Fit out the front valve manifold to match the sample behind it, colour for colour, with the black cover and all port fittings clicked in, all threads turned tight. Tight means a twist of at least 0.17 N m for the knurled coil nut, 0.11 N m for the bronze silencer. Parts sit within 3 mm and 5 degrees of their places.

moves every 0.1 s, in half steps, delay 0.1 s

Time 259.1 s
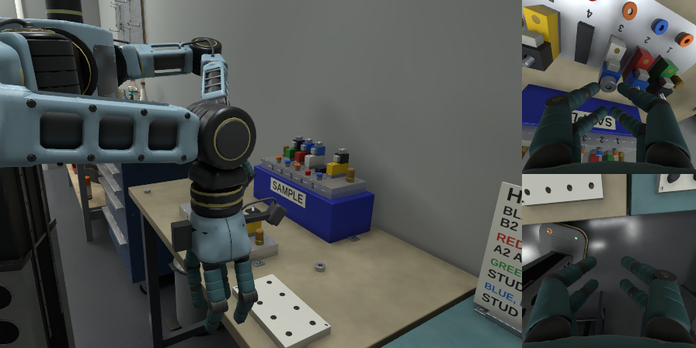C517 R489576347500600500547500412032t519476631i519524631m481524631r481476631e425509308 L487581476516593533411500545023t519519631i519480631m481490627r481509628e459501526

L482498502502354498500m500494502r500507502
L482500502502354500500t500501500m500493502r500508502e509526485
L484500500502354500500m500493502r500507502
L485500495500354500500m500495502r500505502
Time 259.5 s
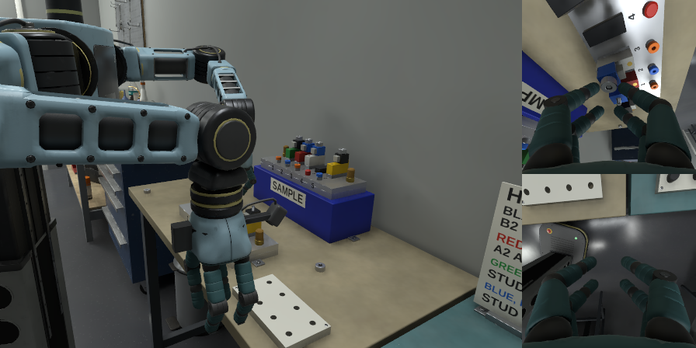C517 R489576347500600500547500412032t519476631i519524631m481524631r481476631e424509308 L483581476486593534407500462024t519520631i519480631m481483629r481517630e461506523

L487498493500354500500
L489498491500354500500m500498501
L491498489500354500500
L495500488500352500500e469510549
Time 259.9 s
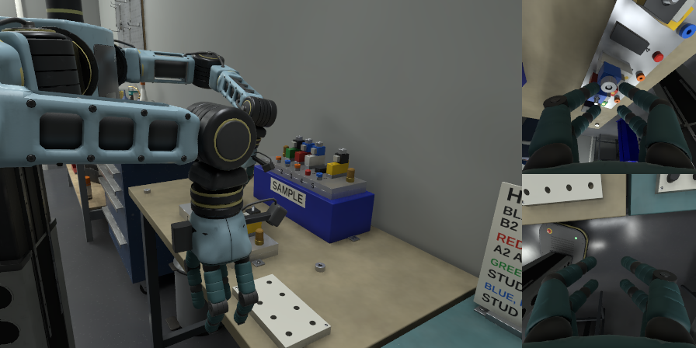C517 R489576347500600500547500412032t519476631i519524631m481524631r481476631e424509308 L481581474466593515458500409024t519521631i519480631m481480631r481520631e460509526

L497500488500352500500
L501500488500354500500
L503498490500354500500
L505498491500354500500
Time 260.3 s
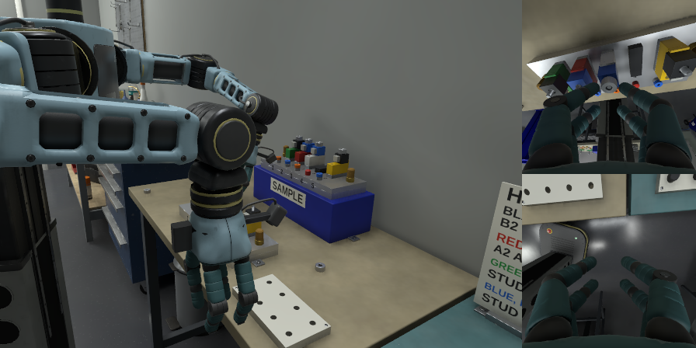C517 R489576347500600500547500412032t519476631i519524631m481524631r481476631e424509308 L482581470468593481551500414024t519521631i519480631m481480631r481520631e451511537

L507498493498352500500
L510498495498352500500e443490552
L512498497498352500500e450482543
Re500504500 L512498499498354500500e459484532
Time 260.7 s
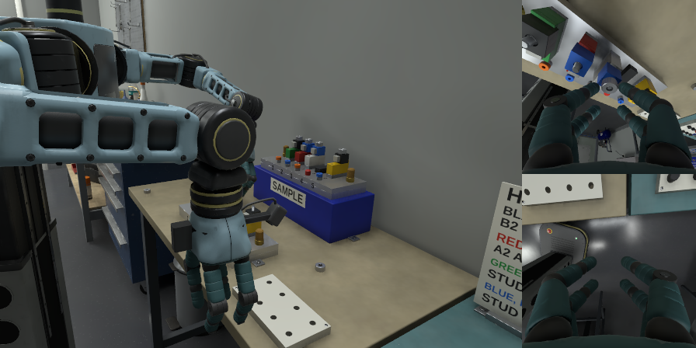C517 R489576347500600500547500412032t519476631i519524631m481524631r481476631e424509308 L484581469494593464599500483024t519521631i519480631m481480631r481520631e442509546

L510498501498354500500e470488523
Re502498500 L508498503498354500500
L509500507498354500500
L507498509498360498500
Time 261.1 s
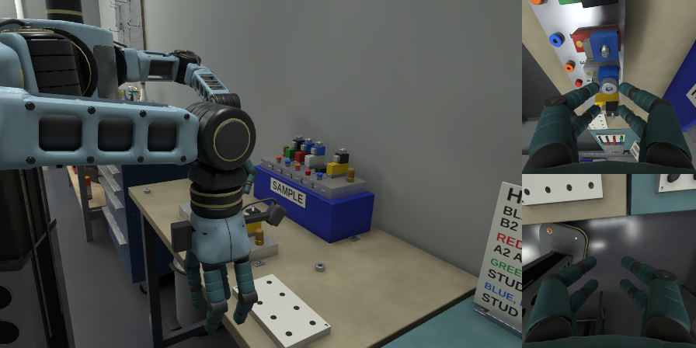C517 R489576347500600500547500412032t519476631i519524631m481524631r481476631e424509308 L487581470523593472578500563025t519521631i519480631m481480631r481520631e438508549

L505498508498398498500
L502498504
hold
hold
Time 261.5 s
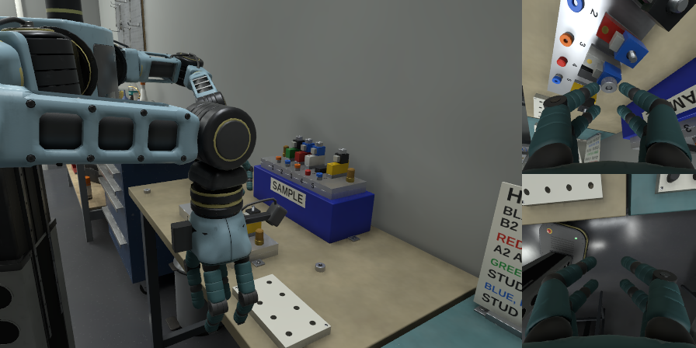C517 R489576347500600500547500412032t519476631i519524631m481524631r481476631e425509308 L488581471534593484543500590025t519521631i519480631m481480631r481520631e440510547

hold
hold
L498498500500494500500t500496500i500504500m500505500r500495500
L498498500500496500500
L494498497500538500500t500496500i500504500m500505500r500495500
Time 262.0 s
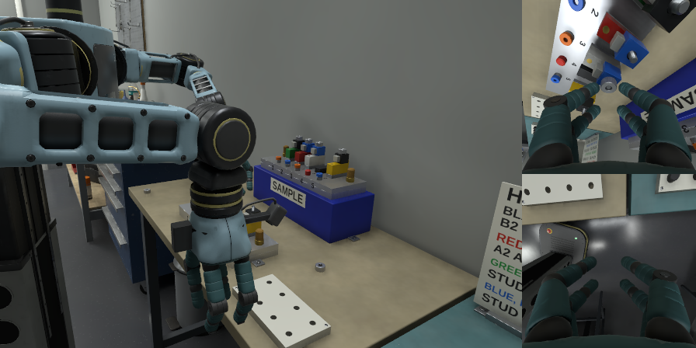C517 R489576347500600500547500412032t519476631i519524631m481524631r481476631e425509308 L488581471534593485542500591021t519519631i519481631m481482631r481518631e441510547

L491500493500588500500t499500500i500501500m500501500r500499500
L489500493500626500500t500496499i500506498m500506498r500494498
L487500493498640500500t500492497i500511496m500511495r500489495
L487498495498646498500t500490496i500514495m500513494r500487494
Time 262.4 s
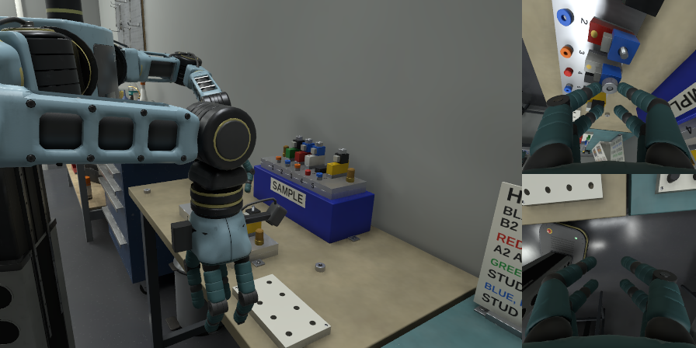C517 R489576347500600500547500412032t519476631i519524631m481524631r481476631e425509308 L487582470525593474573500568018t519518631i519483631m481485631r481514631e438509549

L485498495498648498500i500512495m500509496e526496481
L486498497498648498500t500490497i500513495m500506498r500494498
L484498500498648500500
L484498502498648500500i500514495
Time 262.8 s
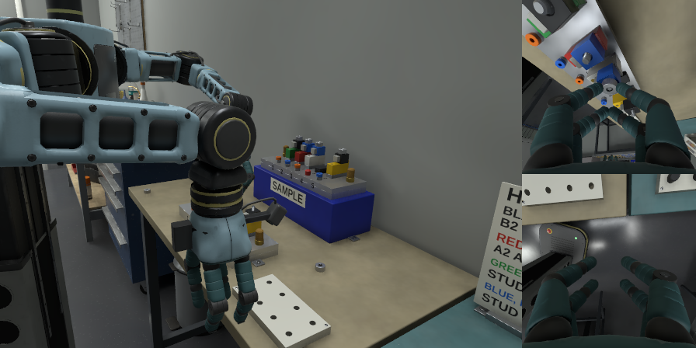C517 R489576348500600500547500412032t519476631i519524631m481524631r481476631e424509308 L484582469493593464598500480015t519516630i519485630m481494627r481506627e443509545

L484498506498648500500
L485498508498648500500
L487498509500648500500
L489498511502650500500e553494430
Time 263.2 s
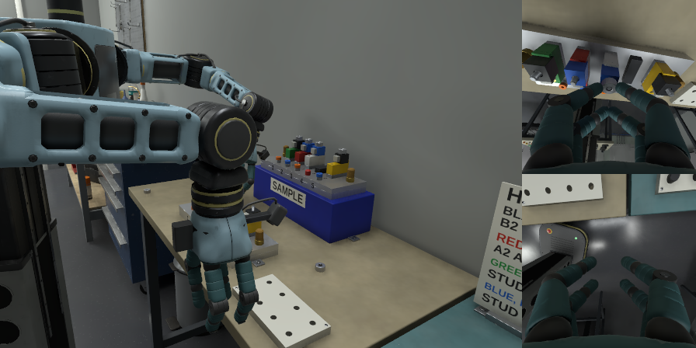C517 R489576348500600500547500412032t519476631i519524631m481524631r481476631e424509308 L482581471468593481549499413015t519516630i519484631m481494628r481506628e453510536

L491498513502650500500e548488433
L495498515502650500500
L497500514502648500500
L501500514502648500500
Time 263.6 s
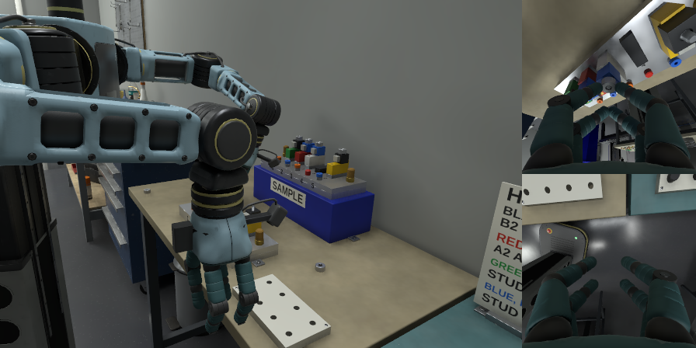C517 R489576347500600500547500412032t519476631i519524631m481524631r481476631e424509308 L482581473465593512465499406015t519515630i519484631m481494628r481506628e459508526

L503500514502648500500
L507500511502648500500t499493497i501516493r500494497
L509500509502648500500
L511500507502648500500e498466500
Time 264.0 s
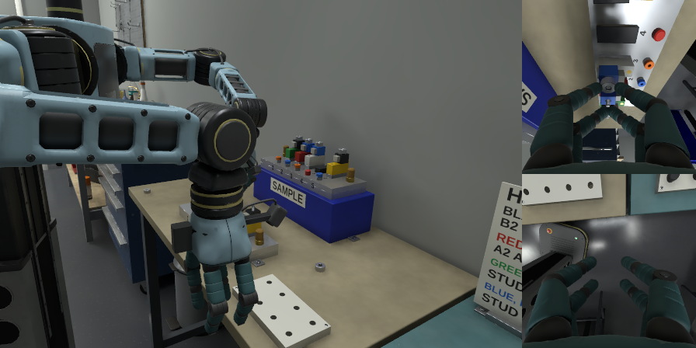C517 R489576347500600500547500412032t519476631i519524631m481524631r481476631e424509308 L484581475487593534406500465015t519515630i519484631m481494628r481506628e461505523

L510500503502650498500t499496499i501512495m500502499r500498499
L510500501502650498500t500498500i501508497m500498501r500501501
L510500499500642498500t500498500i501506498m500499501
L506500499500606500500t500499500i500502500m500501500r500499500
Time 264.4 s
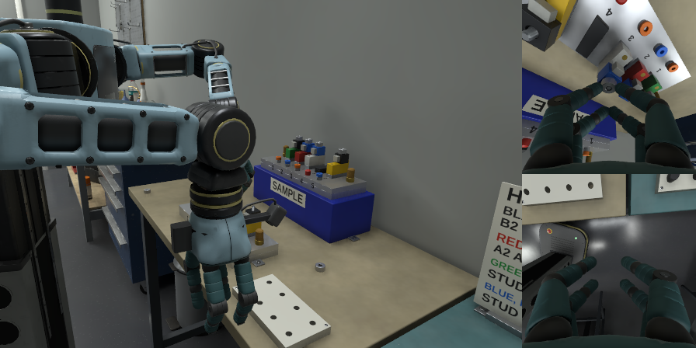C517 R489576347500600500547500412032t519476631i519524631m481524631r481476631e424510308 L486581475518593532412500548016t519516630i519484631m481492628r481507628e459499526

Lt500500499i500499500m500500499r500500499
L498500504502486500500t500502499i500498499m500498499r500502499
L492498505502424500500t500503500i500498500m500497500r500503500
L488498505502384500500i500499500
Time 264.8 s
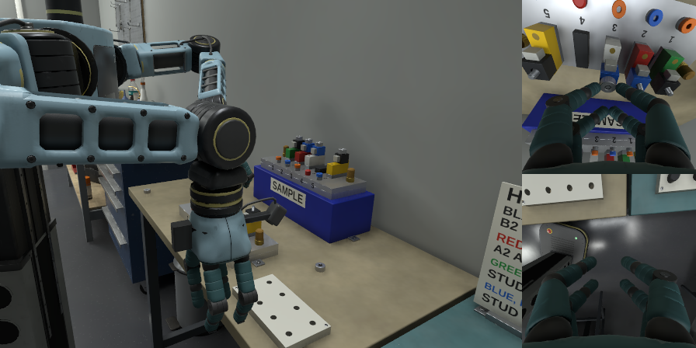C517 R489576348500600500547500412032t519476631i519524631m481524631r481476631e424510308 L487581475525593527427500569020t519517630i519481631m481491628r481508628e458499527

L486498505500370498500t500499500
L484500506500366498500t500500501m500494501r500506501
L484500502500366498500t500501501m500492502r500508502
L484500500500364500500r500508502
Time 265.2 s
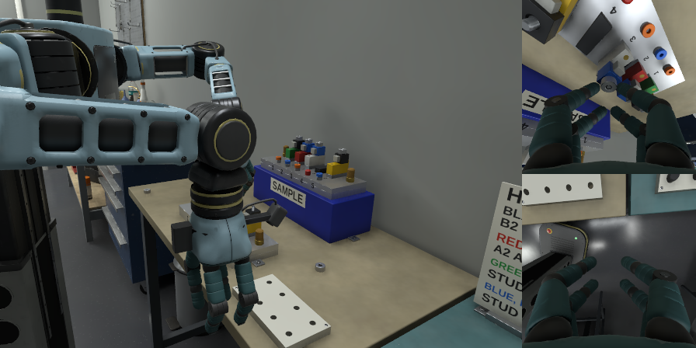C517 R489576347500600500547500412032t519476631i519524631m481524631r481476631e424510308 L485581476500593537400500501022t519518631i519480631m481487629r481512629e461504523

L486498497500364500500t500501500m500495502
L487500495500364500500t500501500m500497501r500504501e495518511
L489500493502372500500t500501500m500497501
L491500495502410500500
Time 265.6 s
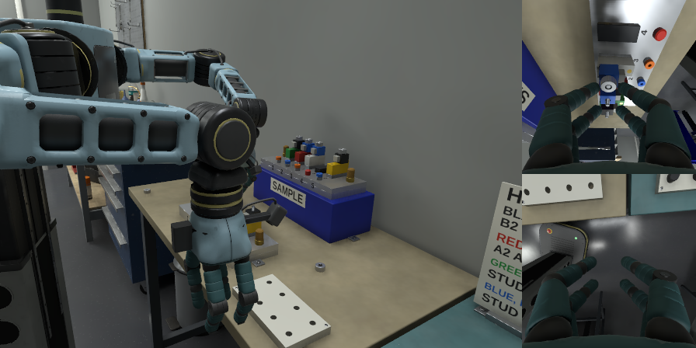C517 R489576347500600500547500412032t519476631i519524631m481524631r481476631e424509308 L482581475473593526430500429023t519520631i519480631m481481631r481519630e460508525

L494498497500452500500i500499500
L496498500
hold
hold
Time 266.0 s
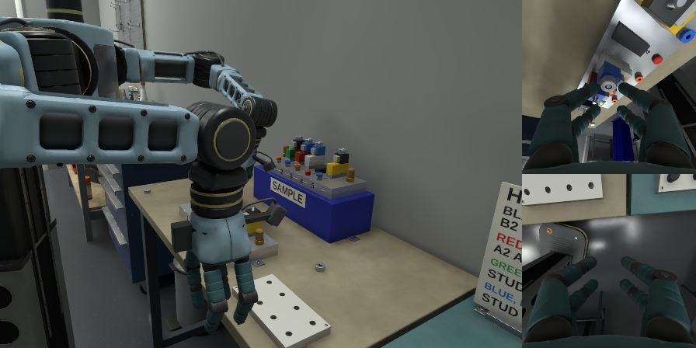C517 R489576347500600500547500412032t519476631i519524631m481524631r481476631e424509308 L481581474467593517454500411024t519520631i519480631m481480631r481520631e460508526

L498500502500504500500t500495500i500505500m500505500r500496500
L500502502500508500500
L500502504500512500500t500495500i500505500m500505500r500496500
L498502504500514500500t499500500i500499500m500504500r500496500
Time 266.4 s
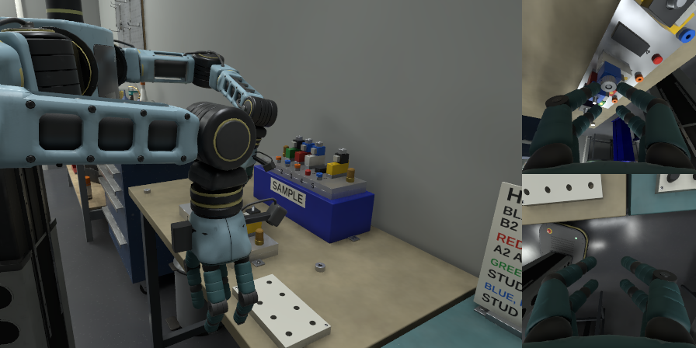C517 R489576347500600500547500412032t519476631i519524631m481524631r481476631e424509308 L482581474467593518452500412019t519517631i519482631m481484631r481517631e460508525

L498502504500514500500t500495498i500507497m500506498r500495498
L498502504500518500500t500484493i500523490m500520490r500480491
L500500504500538500500t500475487i500535480m500531480r500469481
L503500506500562500500t500473485i500538476m500529479r500471480
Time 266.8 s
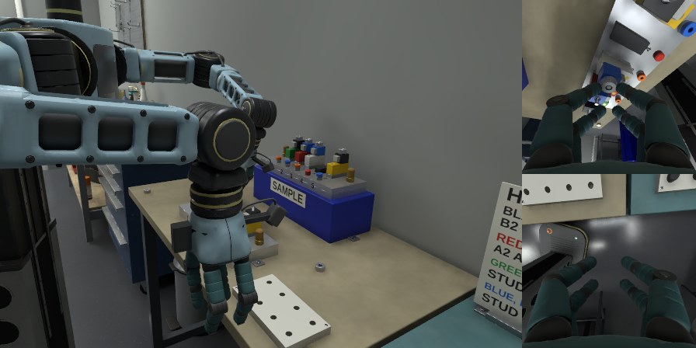C517 R489576347500600500547500412032t519476631i519524631m481524631r481476631e424509308 L482582474469593521444500417016t518516631i519484631m481495627r481506627e460508525

L505500508500580500500t500474486m500526482r500474482
L505504508500590500500t500481491i500529482m500524484r500476484
L507506507500592500500t500481490i500530480m500525483r500475483
L507506505500588500500i500530481r500476484
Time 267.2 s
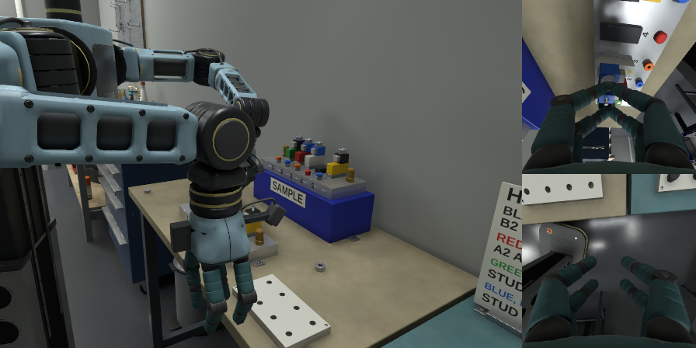C517 R489576347500600500547500412032t519476631i519524631m481524631r481476631e425509308 L483581475482593532413500450003t519509628i519490628m481496627r481505627e461506523

L504506504500562500500t500482491i500529482m500523485r500477485
L502506502500534500500t500483492i500528483r500478486
L500506502i500527483m500522486
Lt500484492i500526484m500521487r500479487
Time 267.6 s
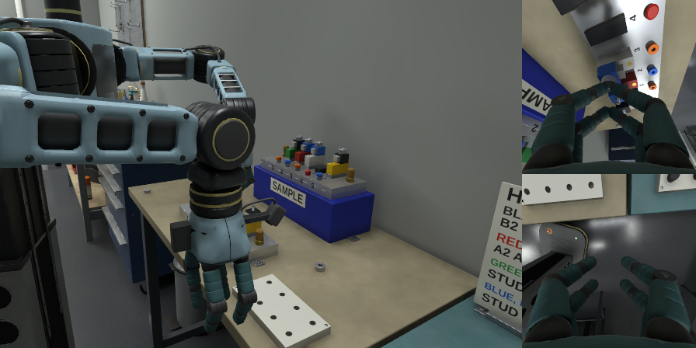C517 R489576347500600500547500412032t519476631i519524631m481524631r481476631e425509308 L484581476493593536402500482003t519509628i519490629m481496627r481506627e461505523

Li500525485r500480488
Lt500485493m500520488
L500506502500514500500i500524486m500519488r500481489
L502506502500538500500
L504506502502560500500t500486493m500518489
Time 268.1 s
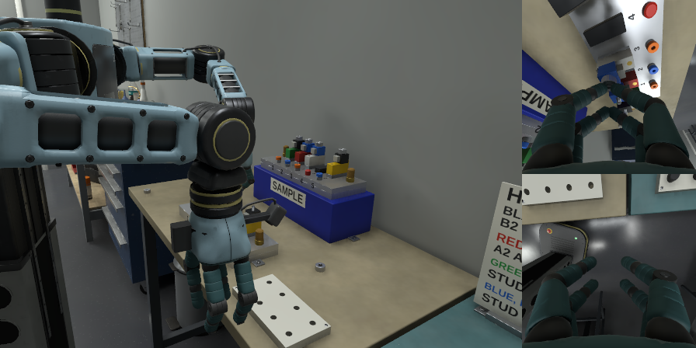C517 R489576347500600500547500412032t519476631i519524631m481524631r481476631e425509308 L484581476494593536401500484003t519510628i519490629m481495627r481506627e461505523

L504506502502574500500
L506506499500578500500
L506506499500580500500
L504506500500566500500i500523486r500482489
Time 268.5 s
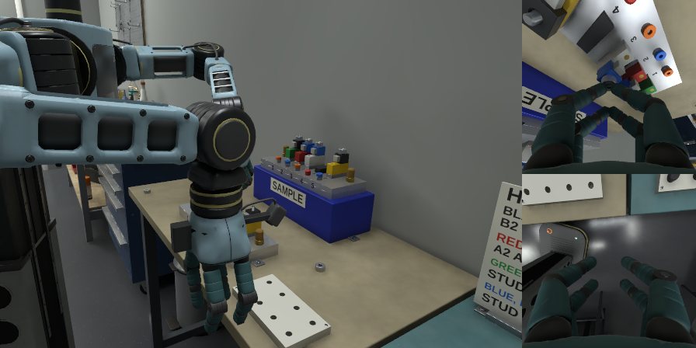C517 R489576347500600500547500412032t519476631i519524631m481524631r481476631e425509308 L486581476510593536404500527003t519510628i519490629m481495627r481506627e460502525

hold
L500506500500518500500
hold
hold
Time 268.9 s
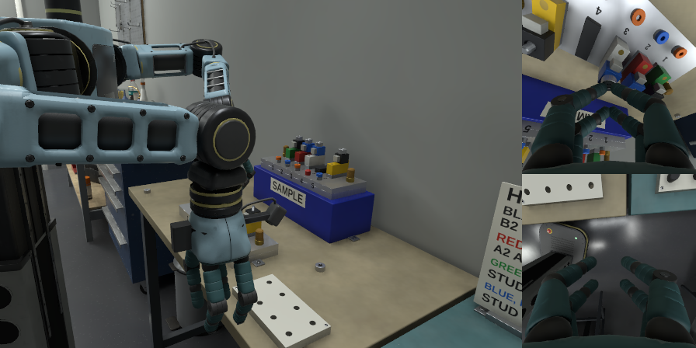C517 R489576347500600500547500412032t519476631i519524631m481524631r481476631e425509308 L487581475518593533412500548004t519510628i519490629m481495627r481506627e459501526

hold
L500506500500526500500
L502506498500548500500
L502506498500546500500
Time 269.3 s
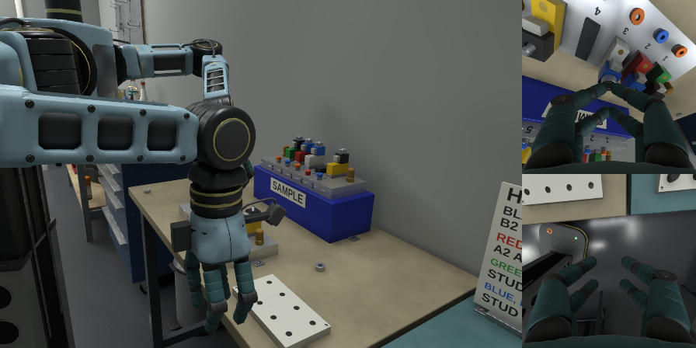C517 R489576347500600500547500412032t519476631i519524631m481524631r481476631e425509308 L487581475520593531416500554004t519510628i519490629m481495627r481506627e459500527

hold
L498506500500512500500
Lt499485493i500525485m500519488r500481488
hold
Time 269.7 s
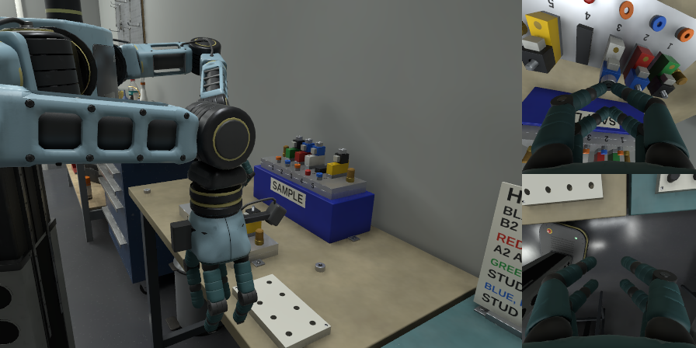C517 R489576347500600500547500412032t519476631i519524631m481524631r481476631e425509308 L487581475524593528426500567004t519510628i519489629m481495627r481506627e458499528

hold
R503502510498494498500t500501500i500496499m500497500r500503500 Lt499487494i500522487m500516490r500484490
R512506523498486498500t500506499i500490497m500491498r500509498 L498504500t499497499i500510495m500504498r500496498
R529514545494470497500t500502500i500496499m500497499r500504499 Lt499508502i500495501m500488503r500511503
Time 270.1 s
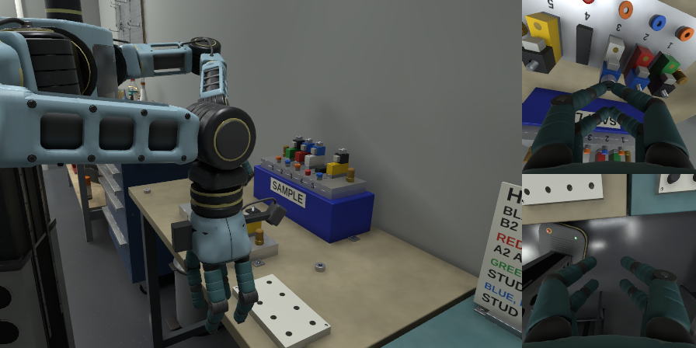C517 R490576349501600499550499413026t519478630i519520630m481521630r481479631e426509308 L487581475525593527426500567004t519510628i519489629m481495627r481506627e458499528

R543520566491454495500t500499501i500503501m500502501r500498501 L498502500t499512503i500489502m500483504r500516504
R559528591487438493500 L497496506500500498500t499514503i500487502
R571532610483426494500i500504501 L493486515498496498500t500513503i500485503m500490502r500509502
R578534623481418496500r500498500 L489470535494488499500t500505501i500491501m500494501r500506501
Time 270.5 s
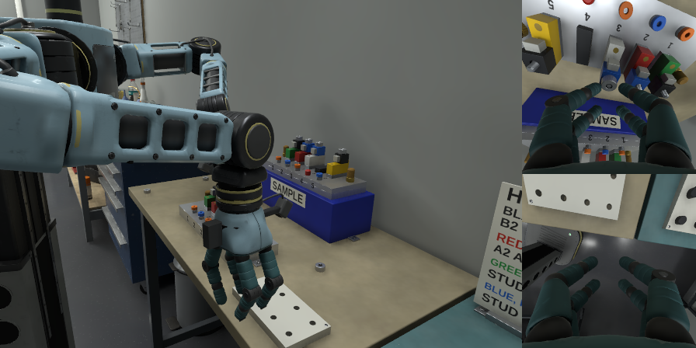C517 R497580359503600495570494429028t519477631i519522631m481522631r481478631e439509309 L487580475525593527426500567026t518522631i519480631m481481631r481520631e458499528

R581536629480416496500m500501500 L482462560490478499500t500501500i500497500e452478561
R581536631478414498500 L471470593484464498500i500501500m500498500r500502500e422482586
R581536633478414498500 L459482617480452498500t500499500
R582534635476416500500e626512636 L447494632478444498500t500499500
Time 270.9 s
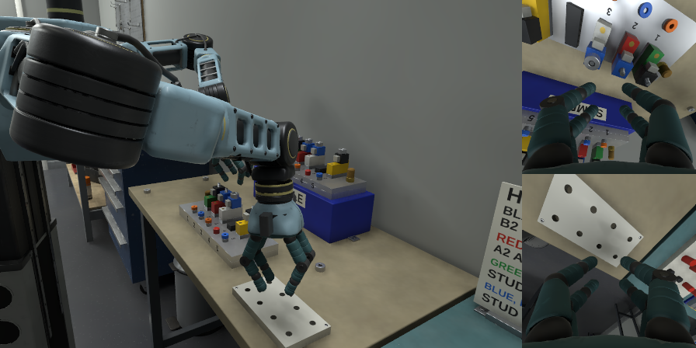C517 R512587380509598485595487472030t519477631i519523631m481523631r481477631e467509322 L484575486523594524417505556033t518525631i519475631m481476631r481524631e450496538

R584534636476416502500e609512650 L439498639476440498500
R584534636474416505500e592512664 L431502637476438500500
R582534635473418507500e571520670 L427504636478438500500
R574530623475426507500 L420504630480436502500
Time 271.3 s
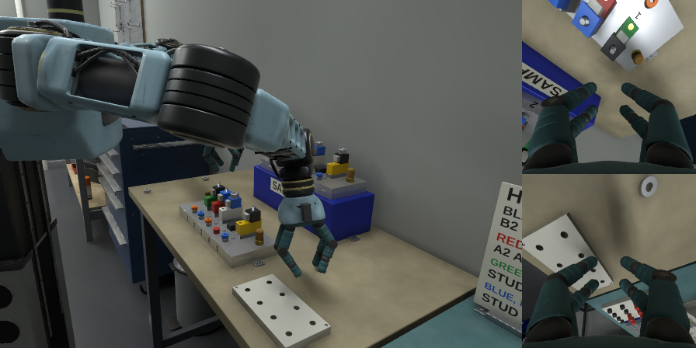C517 R526593402515596476597490522030t519477631i519523631m481523631r481477631e487512347 L474575509516597517404512524032t518524631i519476631m481476631r481524631e424499556

R563526608477436506500 L416504625480436504500
R548518580484452504500 L407504620480436506500
R531512553490468503500 L403502616483436508500
R517506526494482501500 L398502610485436510500e347556455
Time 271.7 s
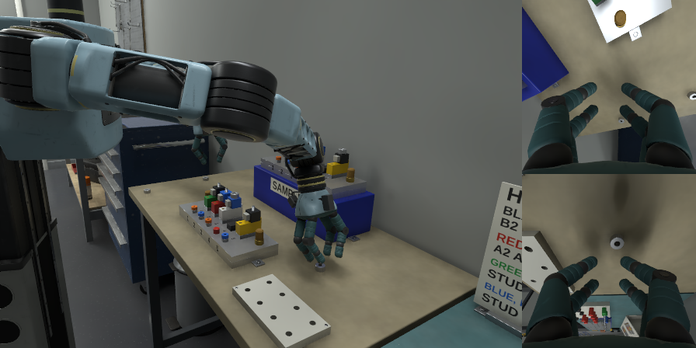C517 R537598421521593470583500556030t519477631i519523631m481523631r481477631e493516375 L458576532509599508402511481032t518524631i519476631m481476631r481524631e383511558

L396502605487436509500
L401502592489442511500
L409502577491450511500
L431500557493462509500
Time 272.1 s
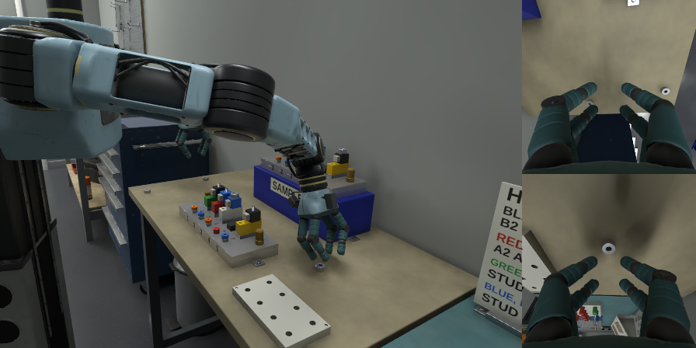C517 R538598422522593469581501559030t519477631i519523631m481523631r481477631e493516377 L441576548503600502414503449032t518524631i519476631m481476631r481524631e363518549

L452500539497474506500
R500500498 L472500521498486504500
hold
hold
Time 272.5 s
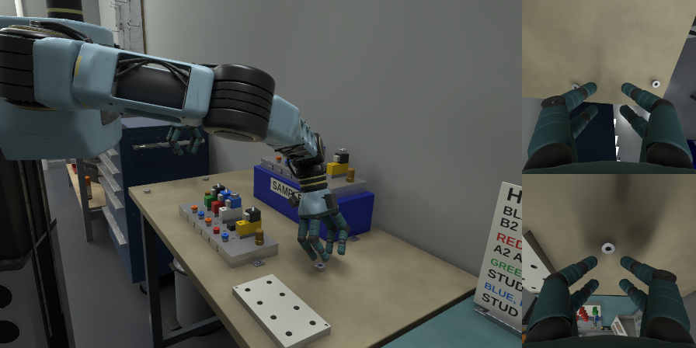C517 R538598422522593469581500559030t519477631i519523631m481523631r481477631e493516377 L435576553500600499420500440032t518524631i519476631m481476631r481524631e359519546

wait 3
L500498496
L499496494
hold
L500496496
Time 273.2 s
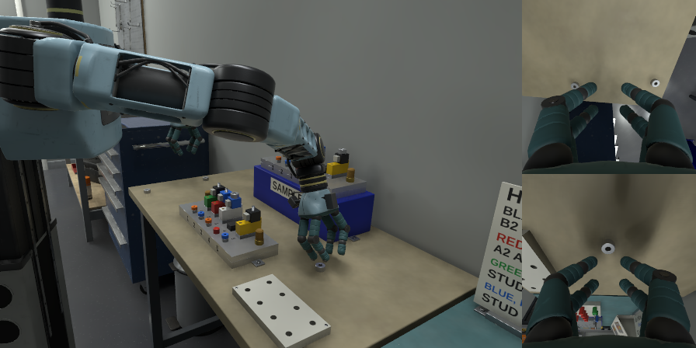C517 R538598423522593469581500559030t519477631i519523631m481523631r481477631e493517377 L435576553500600500421500439032t518524631i519476631m481476631r481524631e359518546

hold
hold
R498506496502500500500
R498516496
R497528494
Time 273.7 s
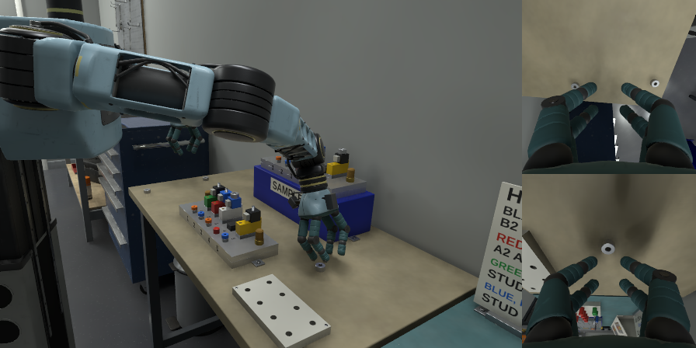C517 R538599422522593470581500559030t519477631i519523631m481523631r481477631e493517377 L435576553500600500421500439032t518524631i519476631m481476631r481524631e359518546

R498534496
R498530498
R498524498t500506500i500495500m500495500r500505500
R498514498
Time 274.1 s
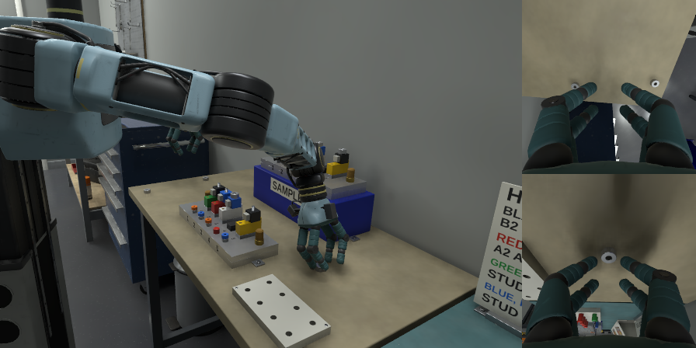C517 R538604422522593470581500559027t519478631i519522631m481522631r481478631e492520378 L435576553500600500421500439032t518524631i519476631m481476631r481524631e359518546

R498508498t500506500i500495500m500495500r500505500
Rt500505500i500495500m500495500r500505500
Rt500501500i500495500m500495500r500505500
Rt500503499i500497499m500497499r500502499
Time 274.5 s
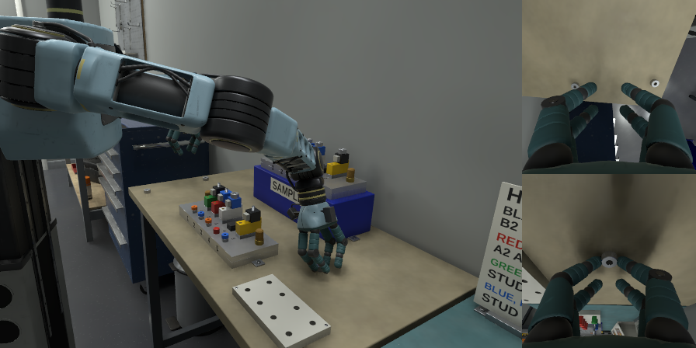C517 R538605422522593470581500559018t519484632i519518632m481516631r481484631e492520379 L435576553500600500421500439032t518524631i519476631m481476631r481524631e359518546

Rt500506497i500492497m500494497r500505498
R500498498t500509496i500488495m500491496r500509496
R498494498
R490486503500494500500i500488496m500494498
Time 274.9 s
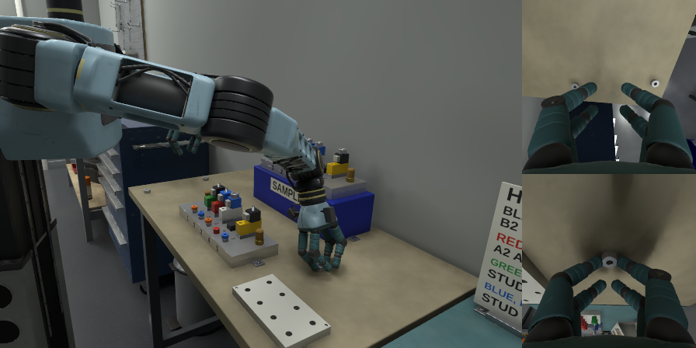C517 R538605422522593470581500559016t519485631i519518631m481508628r481491628e492520379 L435576553500600500421500439032t518524631i519476631m481476631r481524631e359518546

R479474512502486500500m500497499
R459454528502472502500
R438434544502460504500
R418410562502446504500
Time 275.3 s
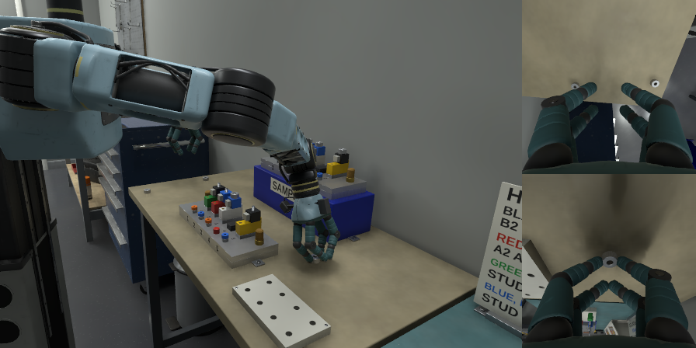C517 R532599427525593474572500569016t519485630i519518631m481507627r481492627e493516376 L435576553500600500421500439032t518524631i519476631m481476631r481524631e359518546

R401398574502436504500
R391398581502430502500
R389410581500430500500
R395434577498434498500
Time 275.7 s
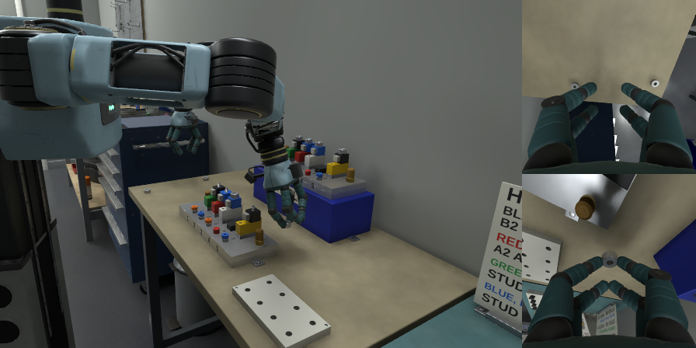C517 R516582440533594487541499591016t519485630i519518631m481507627r481492627e494506375 L435576553500600500421500439032t518524631i519476631m481476631r481524631e359518546

R408458567498442496500
R429482551498456496500
R451500535500470498500
R474506517500484500500
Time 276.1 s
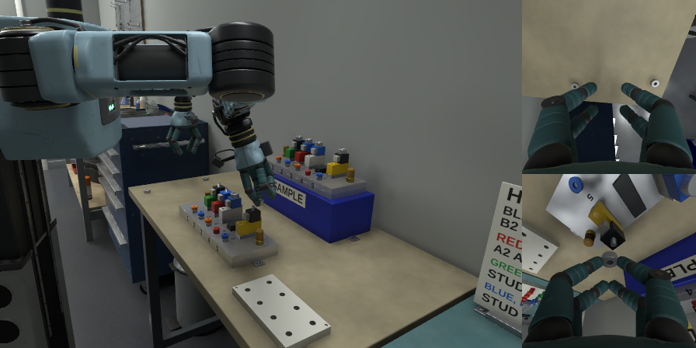C517 R503577450537593495513500599016t519485630i519518631m481507627r481492627e493503380 L435576553500600500421500439032t518524631i519476631m481476631r481524631e359518546

hold
hold
hold
hold
R498500496502512500500
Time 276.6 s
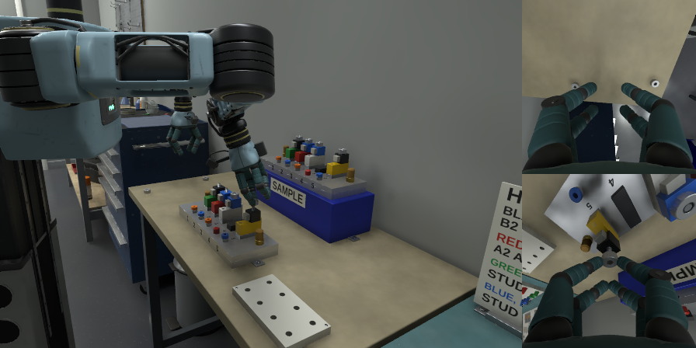C517 R501578451537593497510500599016t519485630i519518631m481507627r481492627e493503381 L435576553500600500421500439032t518524631i519476631m481476631r481524631e359518546

R495502494502522500500
R495506494502520500500t500507498i500487495r500501500
R498508496
R500508496
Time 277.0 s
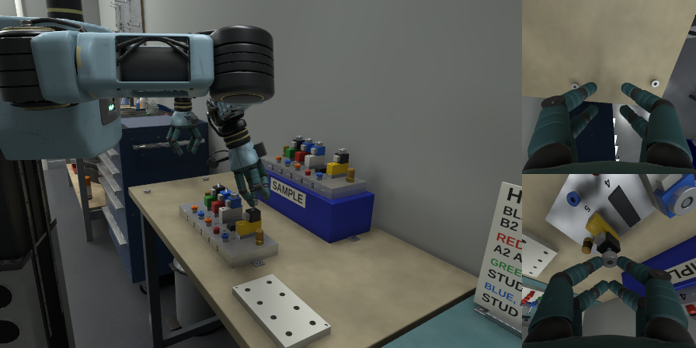C517 R501579451537593494519499598016t519485631i519517631m481507627r481492628e493504382 L435576553500600500421500439032t518524631i519476631m481476631r481524631e359518546

R500506496
R498504496
hold
R498500498
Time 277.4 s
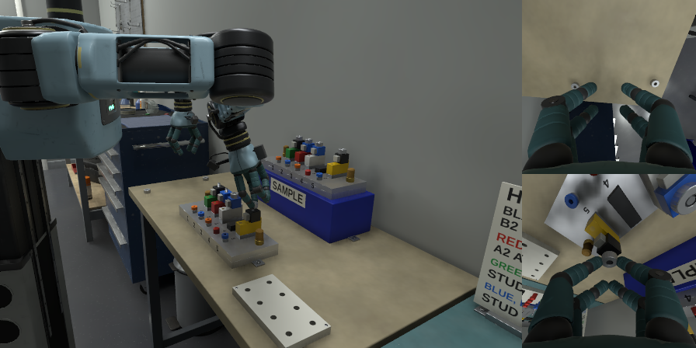C517 R501580450537593494520499598016t519485631i519517631m481507627r481492628e493505382 L435576553500600500421500439032t518524631i519476631m481476631r481524631e359518546

hold
hold
R498504498t500510497i500484494m500496498r500504498
R498508496500508500500i500483493m500495498r500505498
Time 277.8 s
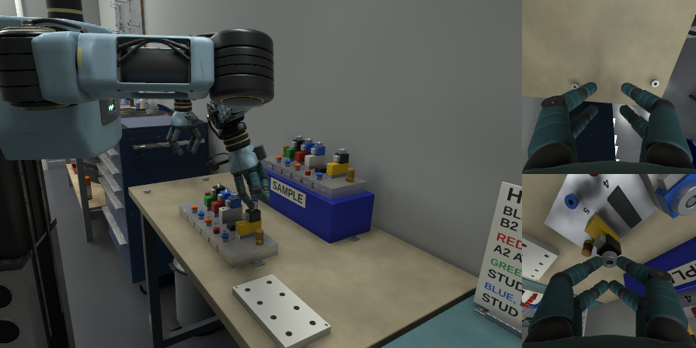C517 R501580451537593494520499598016t519485631i519517631m481507627r481492628e493505382 L435576553500600500421500439032t518524631i519476631m481476631r481524631e359518546

R497508492500550500500
R493504489500598500500
R489502487500634500500
R487502489500648500500
